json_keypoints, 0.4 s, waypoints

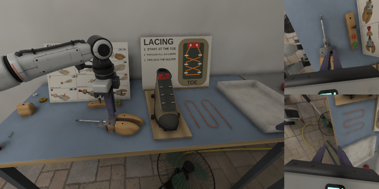R 386 -352 145, 33 -11 -94, 91 -22 34, 48. L 535 160 64, 1 0 -100, 100 2 1, 11. Base. Head 4 36. Camera 156 6 427, 81 6 -58, 8 -100 0
{"right": {"points": [347.0, -339.3, 257.4, 355.1, -344.7, 133.0, 417.3, -359.9, 156.4]}, "left": {"points": [534.2, 160.6, 184.1, 550.5, 160.6, 64.2, 519.2, 159.9, 64.0]}, "base": [0.0, 0.0, 0.000], "head": [0.076, 0.620]}

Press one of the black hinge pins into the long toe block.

{"right": {"points": [348.2, -339.1, 256.8, 356.0, -344.5, 132.5, 418.2, -359.8, 155.7]}, "left": {"points": [535.2, 160.8, 162.0, 545.1, 160.6, 42.0, 525.1, 160.1, 42.0]}}
